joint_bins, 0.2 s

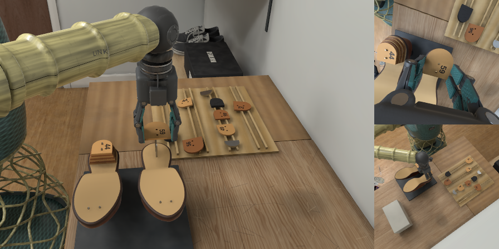R joints 131 53 61 118 -67 -84 -42, 624 -230 171, 0 0 -100, 98 17 0, 58. Torso joints 443. Base. Camera 694 -889 655, -1 82 -58, 100 3 3

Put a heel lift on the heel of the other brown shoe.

129 132 126 129 127 128 126 110 128 128 128 128
